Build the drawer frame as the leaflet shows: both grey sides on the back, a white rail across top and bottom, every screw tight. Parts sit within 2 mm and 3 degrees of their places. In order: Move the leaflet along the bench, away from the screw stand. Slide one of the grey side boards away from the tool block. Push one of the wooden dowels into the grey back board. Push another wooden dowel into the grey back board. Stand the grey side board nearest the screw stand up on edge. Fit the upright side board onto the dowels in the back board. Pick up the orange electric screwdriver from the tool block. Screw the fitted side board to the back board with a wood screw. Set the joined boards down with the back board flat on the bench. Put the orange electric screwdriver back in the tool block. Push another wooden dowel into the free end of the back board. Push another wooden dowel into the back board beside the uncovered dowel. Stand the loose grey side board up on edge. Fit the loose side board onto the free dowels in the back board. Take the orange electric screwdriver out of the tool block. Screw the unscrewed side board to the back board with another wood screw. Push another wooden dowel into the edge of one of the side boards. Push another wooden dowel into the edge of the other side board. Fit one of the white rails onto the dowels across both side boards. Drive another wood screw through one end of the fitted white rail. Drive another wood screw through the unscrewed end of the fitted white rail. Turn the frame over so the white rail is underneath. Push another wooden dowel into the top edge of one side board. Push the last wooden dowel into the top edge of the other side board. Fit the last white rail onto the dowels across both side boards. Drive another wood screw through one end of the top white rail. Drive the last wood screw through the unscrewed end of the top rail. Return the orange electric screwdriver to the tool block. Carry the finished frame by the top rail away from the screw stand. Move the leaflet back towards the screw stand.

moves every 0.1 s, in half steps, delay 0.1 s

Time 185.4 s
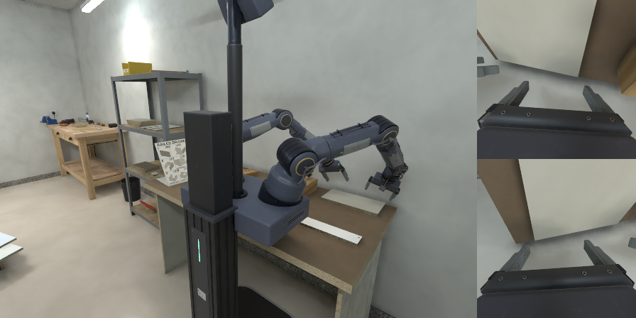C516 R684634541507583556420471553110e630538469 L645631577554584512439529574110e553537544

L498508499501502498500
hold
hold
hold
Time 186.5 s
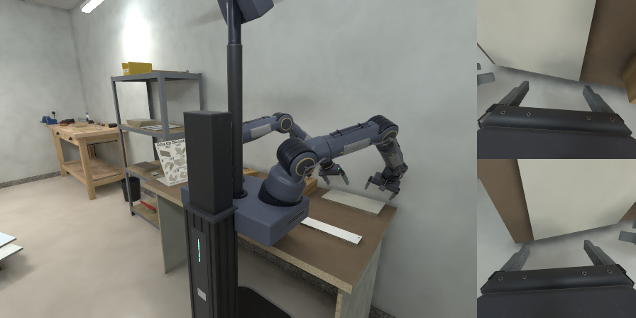C516 R684634542507583556420471553110e630538469 L646634577555583512441528576110e553540545

hold
R494518501 L500518497
R493538503 L501538496
R492548501499498502500 L501550496
R490544503 L503544495
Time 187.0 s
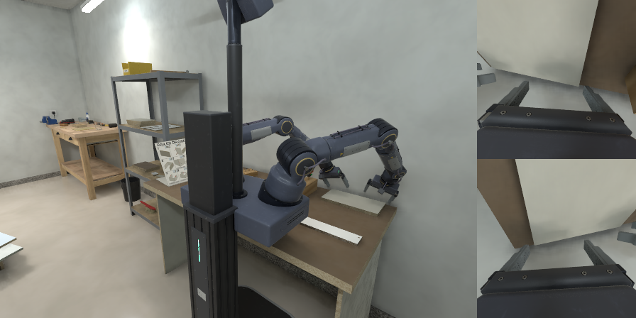C516 R683639542507583556420471553110e631541469 L646639576555583512441528576110e554544545

R487530508 L507530490
R485516511 L509516487
R482502514 L510504485
R481500513 L512500484
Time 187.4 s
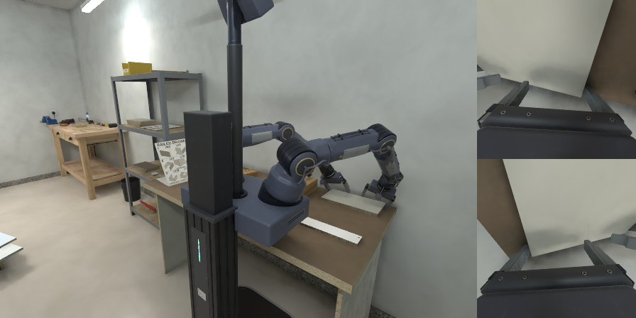C516 R681645543507583555420472553110e631546471 L648645575555583512441528576110e555551544

R480500515 L513498482
hold
hold
hold
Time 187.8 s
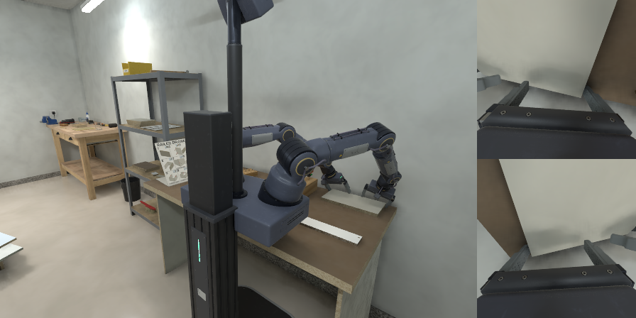C516 R682645543509584554420474554110e631545472 L648645575553584514439525575110e556553542

R478472514 L507472483
R476446513e492462504 L507446480
R476426513 L507422480
R475422511 L505418479
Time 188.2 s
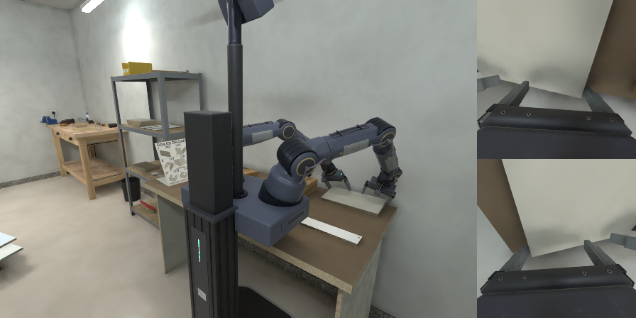C516 R681639543509584554420474555110e630540471 L648639574553584514439526575110e556548541

R473422507 L502416477
R467424501 L496418470
R459430493 L488426462
R452436485505496503500 L482432453
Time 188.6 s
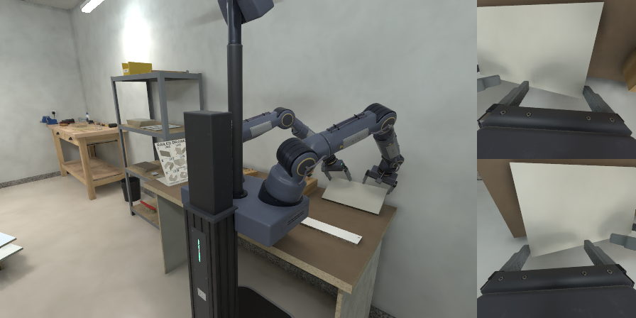C516 R679624540509584554420474554110e627527469 L646624572553584514439526575110e554534539

R443448477511496498500 L473446444503504490500
R438460470517494493500 L468456438510504483500
R438478470525494486500 L468470438517506476500
R441488473528494481500 L471480440521506471500
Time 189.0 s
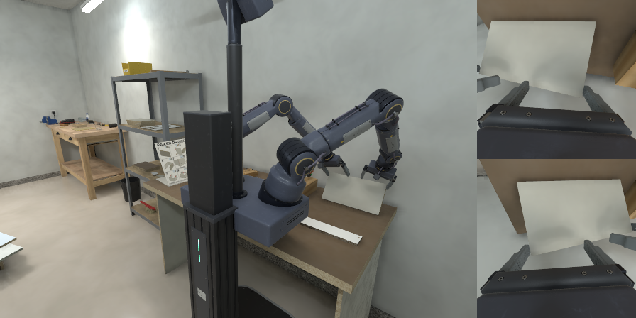C516 R671614532515579559419476553110e623515457 L638615563558579519441524577110e549518532

R443494477531494480500 L475488443524506470500
R445494481531492480500 L475494445522506472500e500492456
R452496485527492483500 L479498451517506476500e502502470
R455494490525492486500 L482502456515506479500e505508476
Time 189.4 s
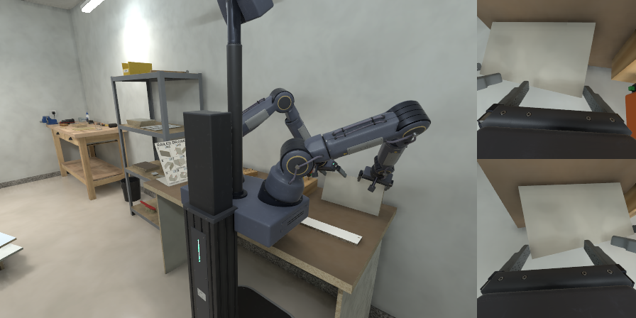C516 R664614524527564572415481549110e626524429 L631613556571562534445519581110e548512519

R467492501517492493500 L494502467506506487500
R476494510
hold
hold
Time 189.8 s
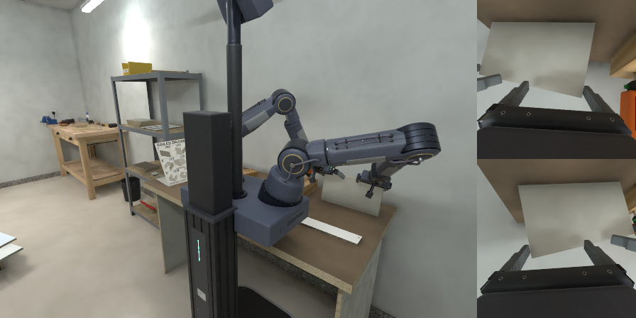C516 R661614522532556577414483548110e625537414 L628613553574555538446516582110e548514513

hold
R488496506 L500502490
R496496499 L492502497
R503496492 L487502505
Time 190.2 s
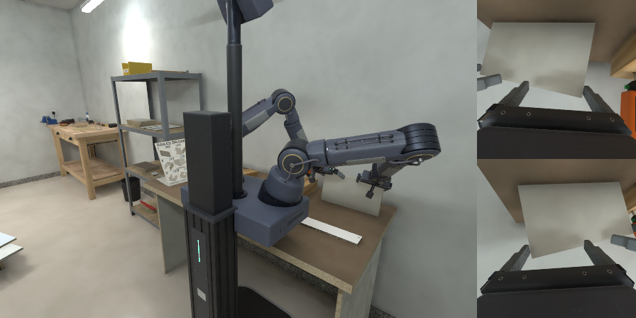C516 R661613522530556578413482546110e625537414 L628613553575555537447517583110e548513513

R509496484 L479498509
R499482470 L466482500
R485466460500498500460 L450466487
R465450473497488500460 L437442485496498502500
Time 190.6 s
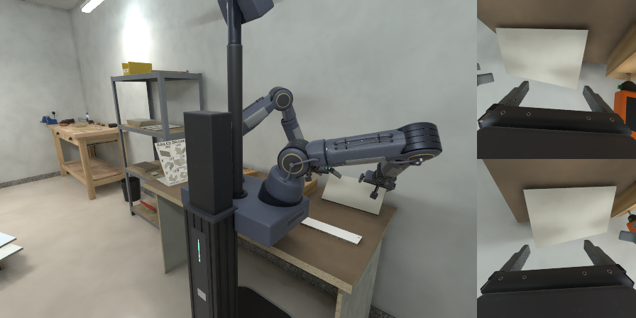C516 R662611517528555579413481544110e623536411 L623611553576555535448519584110e546510519

R453444504495476504460 L431428497491496506500
R440452553490458507460 L428412522484490513500
R435468588483446507460 L429406545480486518500
R437484592477438498500 L425406560478484521500
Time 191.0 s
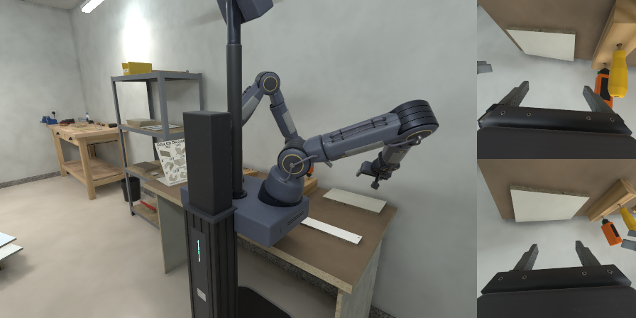C516 R652602522508560579405480525070e620523414 L609595554571562533443522579110e532494520

R443496570473436490500 L416416566478484521500
R452508547470436484500 L409424570478482521500
R461514534468438480500 L403434574478482521500
R474516523466442476500 L400446579479480519500
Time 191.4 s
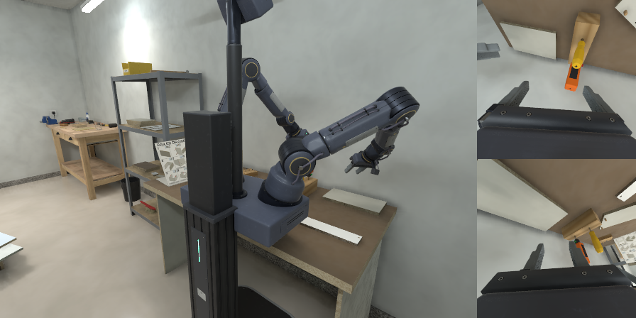C516 R641602536480576562402489483050e623514439 L591579568557577529431525568110e510481522

R486514517464446472500 L398454582481480521500
R499510512460448469500 L394460587482480522500
R509506509460452467500 L391466587484480523500
R517502510459456464500 L389472588484478523500
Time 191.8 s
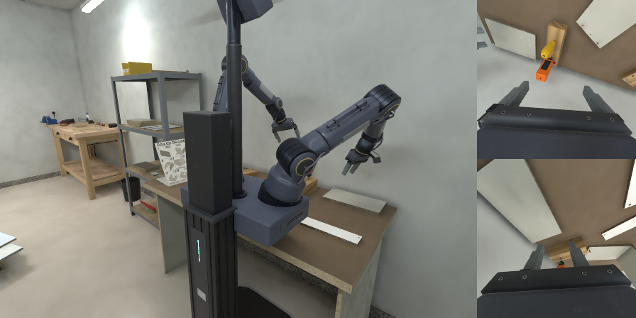C516 R640605539479593530415498448050e621512458 L570570585541588524419523555110e498476525

R522496511461462465500 L387476589484478523500
R520496509469472471500 L389484588484478523500
R515496506481482479500 L390488586485478524500
R507498500491492489500 L394490584488478524500
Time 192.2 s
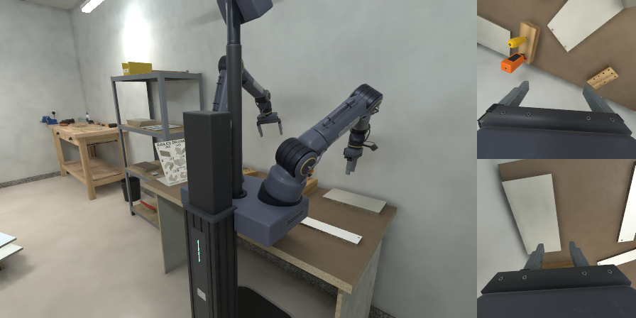C516 R644605541497600503430500428050e616511474 L547566603523596518409515539110e494476532

L400492579489480522500
R498498499500500500500 L422496558493484517500
L445498539495488511500e524514525
L474498519
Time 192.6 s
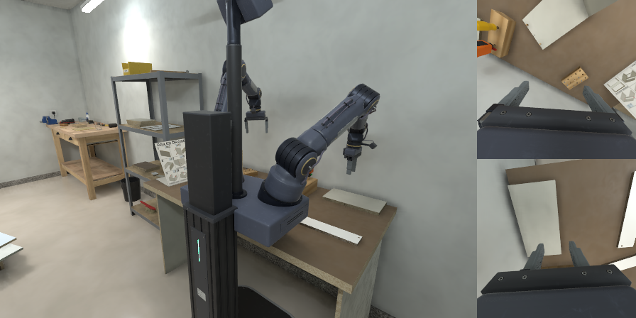C516 R645604541500600500432500427050e615511477 L528565618508599513403504526110e497479540

L491498506500498503500
hold
hold
hold
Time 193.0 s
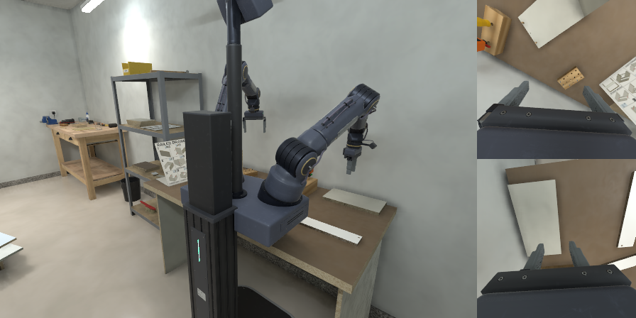C516 R645604541500600500432500427050e615511477 L526565619506599513403502524110e499480542

R498500499
R500500497 L501500496
hold
R500500497
hold
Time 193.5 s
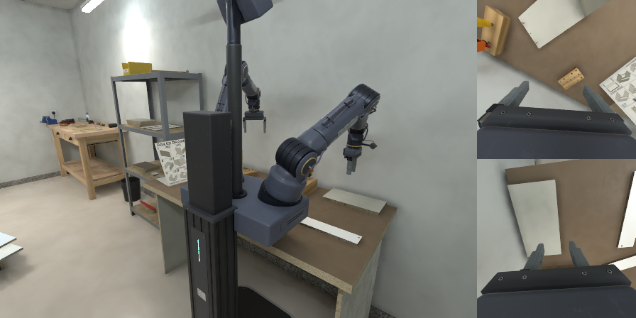C516 R645605541500600501432500427050e615511477 L527565619506599513403502524110e499480541

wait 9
R513508499504514501540 L513476492500502497500
R529520501512530501540 L532450486501506496500
R546534501520548502540 L554424479502508494500
R557542503525560503540 L571408472500510493500
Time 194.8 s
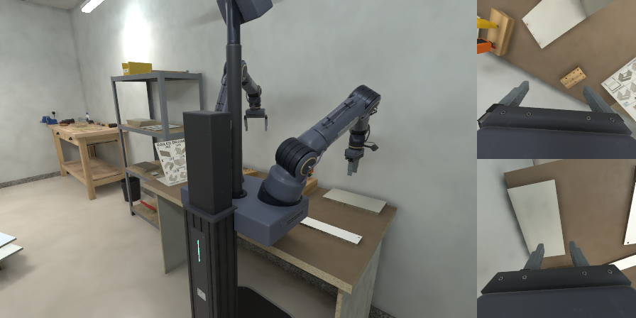C516 R648607542500600504425503434050e617513476 L530560618507599513403504526110e498479540

R565544502527566507540 L586408468501512491500
R566546503527568510532 L599418465501512491500
R566546503530568514500 L609436460501512491500
R568548504530568516500 L619452457501512491500e553516491
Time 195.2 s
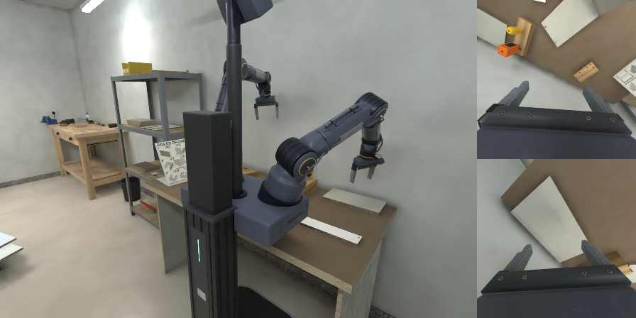C516 R661616542501597523403507476107e622520473 L548542612514598513406509534110e500479537

R568546504530566519500 L624474453503512490500e562522492
R564544504529562521500 L623492455503512490500e562526495
R562542502530560524500 L622510457503512490500
R558536505528554523500 L619528457503512490500
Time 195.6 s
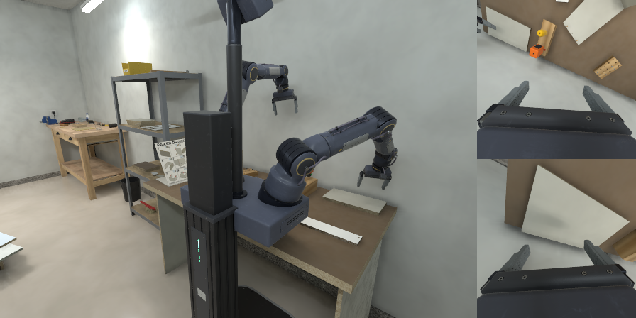C516 R676627544503591542403492525110e629533469 L574535603521597513410514542110e511483535

R545530502522542518500 L614546461503512490500
R530518502515530513500 L610560463504512491500
R514508500508514506500 L602572464504512491500
R503500500503504502500 L596580465504512488500
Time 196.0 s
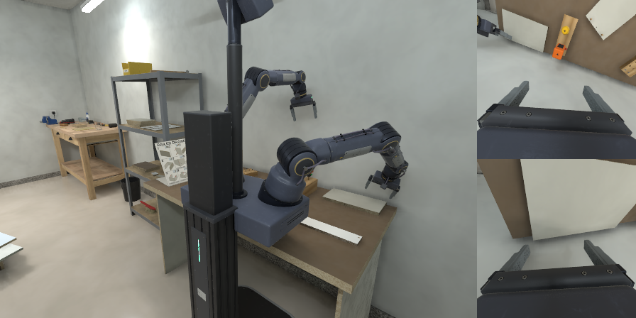C516 R686634544506583555418473551110e632545466 L600544595528595513415519550110e524490535

L587588471504512488500
R496496499 L580598474504512491500e557554496
L575606475504510491500
L568608477505510489500
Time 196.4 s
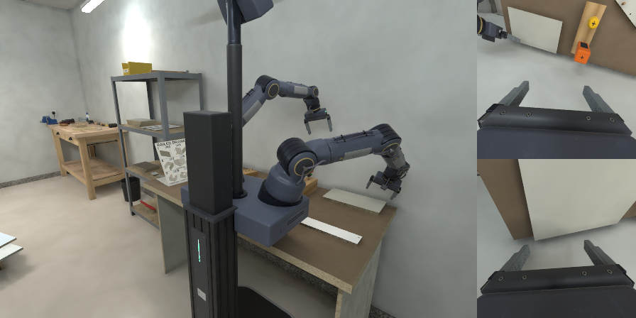C516 R687634544506583556420471552110e633546466 L620563588536593512422523558110e535500534

L561614480505512489500
L552614483505512489500
L546620484505510489500
L541622487507510490500
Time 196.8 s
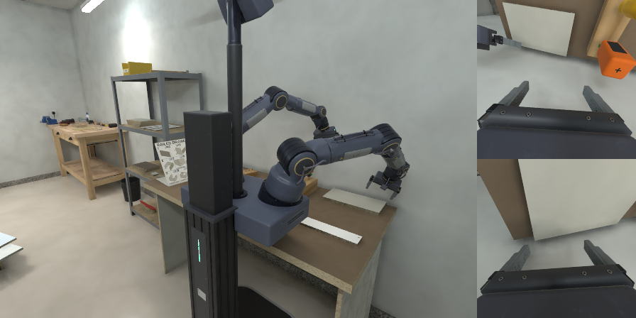C516 R687634544506583556420471552110e632546466 L634587583543589512428526565110e545512535

L537626489507510490500
L534624490507510490500
L531620490504510491500
L529614491504510491500e524598515
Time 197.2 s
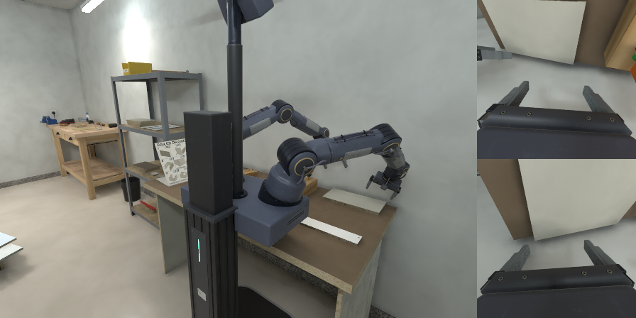C516 R687634544506583556420471552110e632545466 L643614581550586513435527571110e552528538

L522586493505508493500
L513560495503506495500
L506526499
L498508499501502498500
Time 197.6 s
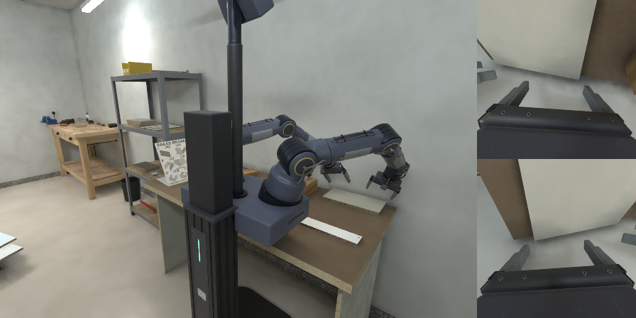C516 R687634544506583556420471552110e632545466 L648633579554583512440528575110e556545540

hold
hold
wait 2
L494498501
R496496502 L493496503
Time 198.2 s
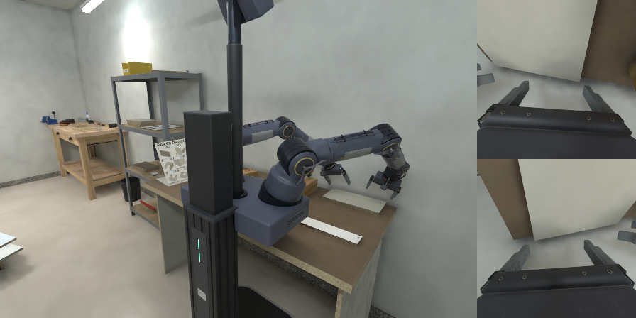C516 R687634544506583556420471552110e632545466 L649634579555583512441528576110e556546541

hold
hold
hold
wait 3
R494518501 L500518497
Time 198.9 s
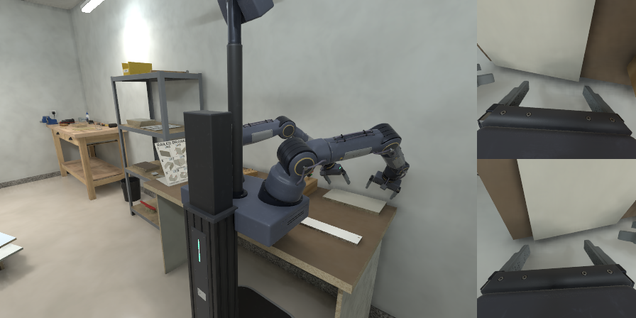C516 R687634545506583556420471552110e632545466 L648634579555583512441528576110e556545541

R493538503498500499500 L502538497
R492548501 L503548495
R492542504 L503542495498498499500
R488528506 L504528491
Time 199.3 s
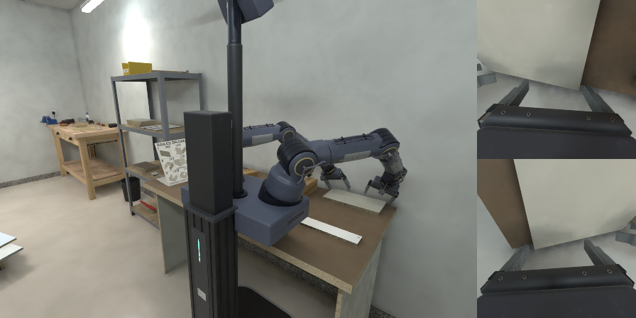C516 R686642545506583555420472552110e633550467 L649642579554583512441528575110e556552541

R485514511 L508514489
R481504513 L510504485
R481500513 L512500484
L512498484
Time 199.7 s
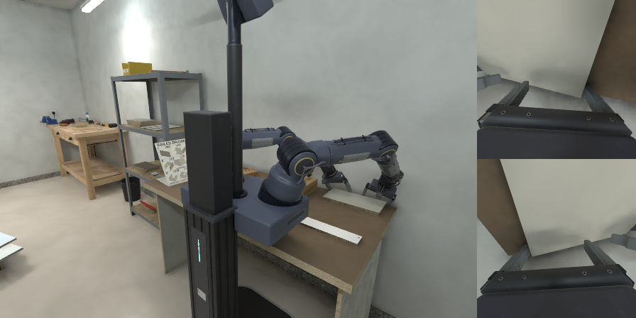C516 R684645546508583555420473553110e633552469 L651645577554583513440527575110e557558540

R480498515 L512498484
hold
hold
R478472514 L508472481
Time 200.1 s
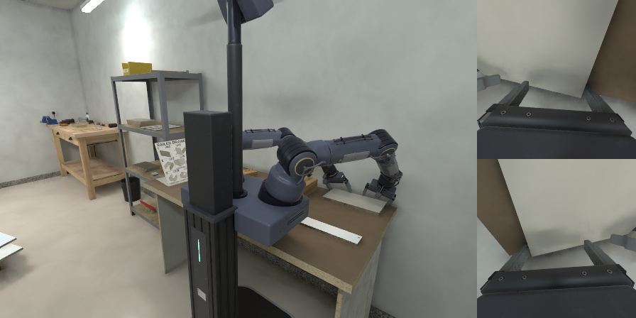C516 R684645546510584554420474554110e632551469 L651645577552584514438526575110e557559539

R476446513 L507446480
R476424513 L507420480
R473424510 L505416479
R471422506 L505414476
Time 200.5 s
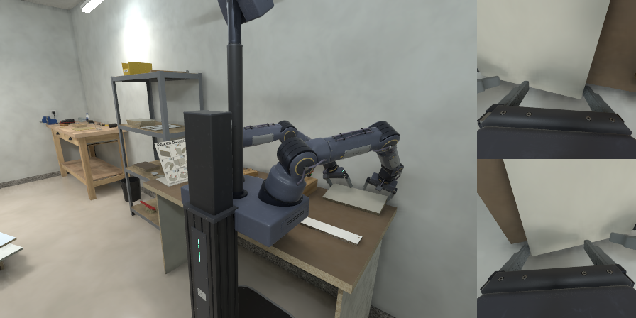C516 R684635545510584554420475554110e632543468 L650636576552584514439526575110e557550538

R467424501 L498416472
R459430493 L489422460
R452436485505496503500 L480430452497504493500
R444450475511496498500 L473446444503504490500
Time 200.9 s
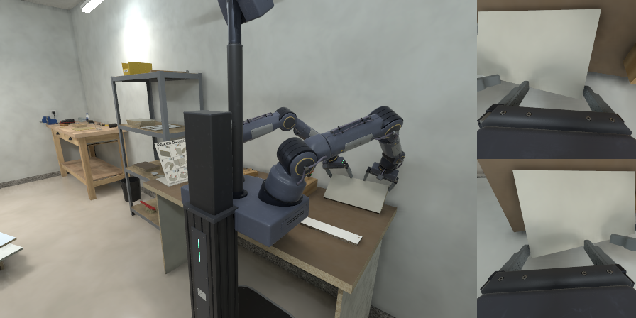C516 R680620542510584553420475554110e629530463 L647621573553584514439526574110e555534534

R439462472519496491500 L470458439510504483500
R439474469525494486500 L468472438517504476500
R441482473530494482500 L470480439522504472500
R443490477531494480500 L472488443522504472500
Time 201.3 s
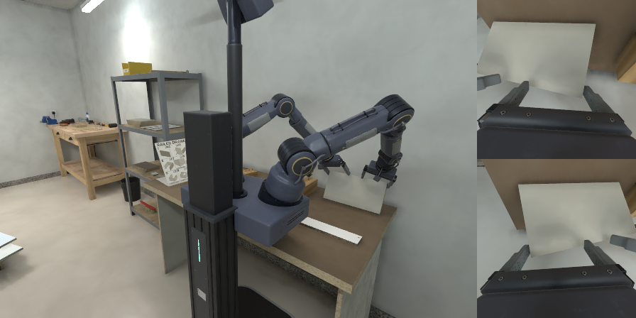C516 R672614533518576563417477551110e627520448 L639614564562575524442524578110e550518527

R446494479529494479500 L475494445522504472500e488484514
R450498484527494483500 L479498451517506476500e494498518
R458498490524492487500 L484500457514506480500e501506513
R468498500513492495500 L494500467505506486500e504506512
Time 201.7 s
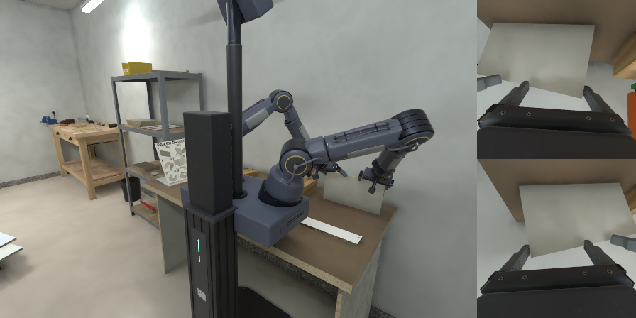C516 R665613526531559575414483548110e627529425 L632613557573558536445518582110e547513525

hold
R480498515
R480498515504492505500
hold
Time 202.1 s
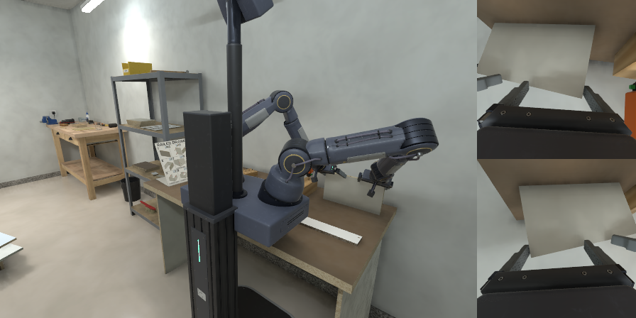C516 R665613524532556577414484548110e627535419 L631613555574555538445517582110e548514525

hold
R488498506 L500500490
R496498499 L491500499
R503498492 L487500505
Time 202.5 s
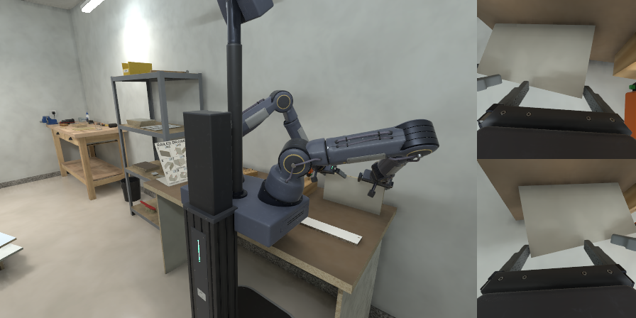C516 R665613524530555578413483546110e626536418 L631613555575555537446518582110e548514525

R508496486 L480496511
R499484470 L466482500
R485468460500498500460 L449466486
R472444460496492499460 L436444484498500503500
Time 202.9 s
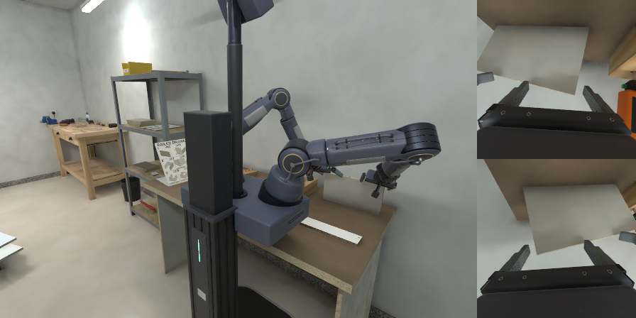C516 R665611520528555579412481545110e625537414 L626611556576555535448519583110e545511530

R463430476490480497460 L432428496495500507500
R458424514481464496500 L429412521490500510500
R452426550471450496500 L428402542487498515500
R453442562466444493460 L422406558486496520500
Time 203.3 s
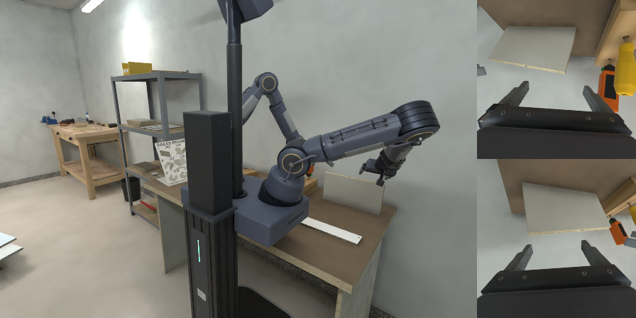C516 R658597518514562577405487529092e619523412 L612595557573560532447520582110e531495531

R457462557464442492466 L416414563485496521500
R462480547462440488500 L407424569485496521500
R468492538463442486500 L403436571488494521500
R475504531462444485500 L399446576488492524500
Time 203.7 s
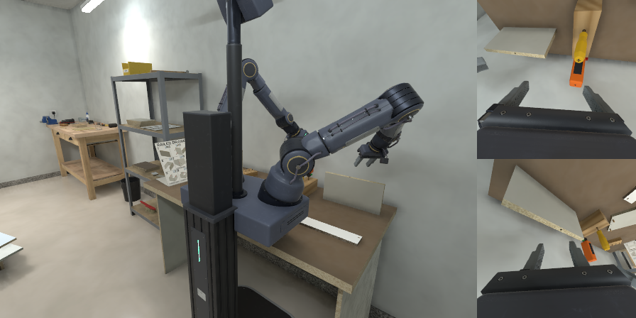C516 R650590530491581558401497489050e620512431 L594578570562573527442521578110e509481531

R484512530461446482500 L394452580490490525500
R491518530461446479500e516520598 L391462584490488525500
R495524531460448477500e512526604 L386468584489486526500
R500538534461452472500e505528607 L384472587488484528500
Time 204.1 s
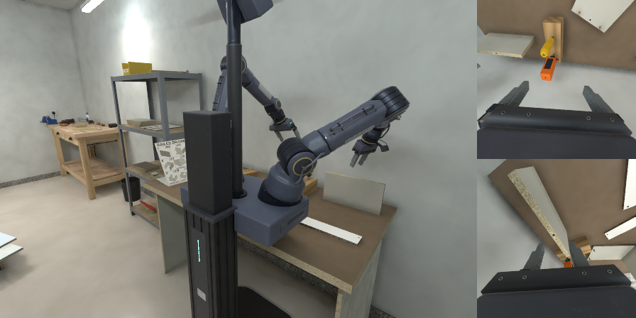C516 R647593536485595528413501451050e623514450 L572570586547585524433516572110e496476529

R502546536465456473500 L384478587487482528500
R502546528472466478500 L383482589487480528500
R500536517482480484500 L386488584487478528500
R499520509491490491500 L386490581485476528500
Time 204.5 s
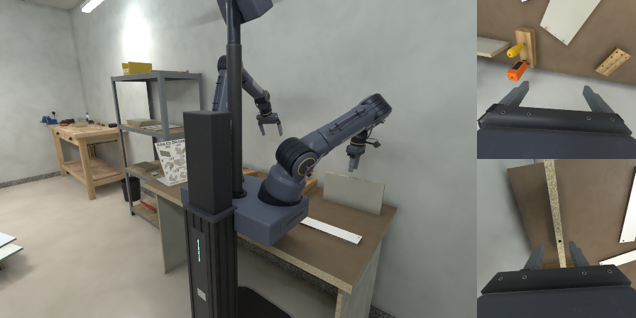C516 R648603543498600502431500428050e623519470 L548566604527594520422509562110e493476532

L396494573486478527500
L414496559489482522500e535520537
L445498537492488514500e529516525
L470498518
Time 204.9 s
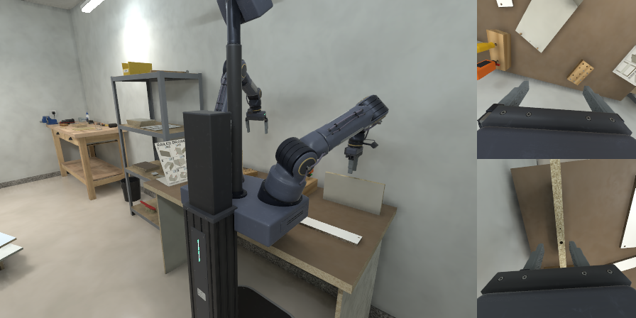C516 R648604544500600500433500426050e622521474 L529565618508599513413500549110e498479540

L489498505499498502500
hold
hold
hold
hold
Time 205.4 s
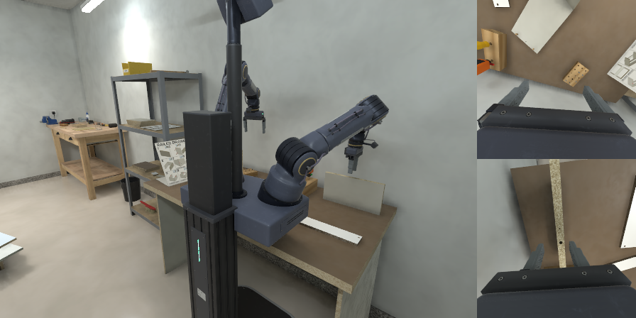C516 R648604544500600500433500426050e622521474 L526565619506599512412500548110e499480542

L500500497
R500500497
L501500498
hold
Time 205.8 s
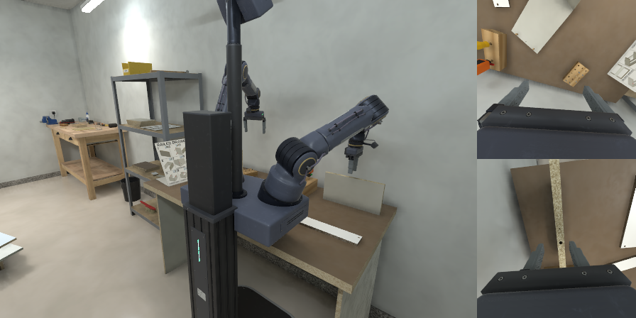C516 R648605544500600500433500426050e623521474 L527565619506599512412499548110e499480542

hold
hold
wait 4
R495518494
R491540489500498500490
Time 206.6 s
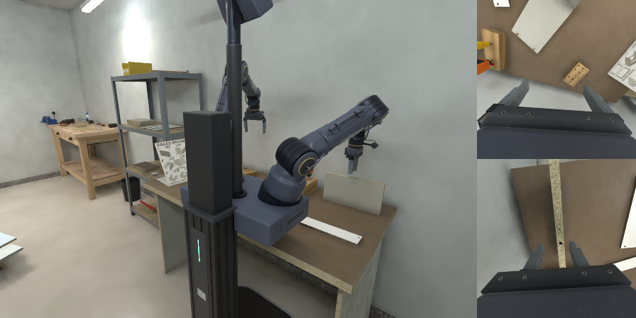C516 R648605544500600500433500426050e623521473 L527565619506599512412499548110e499480542

R491558489
R494568491
R496574495
R498576499
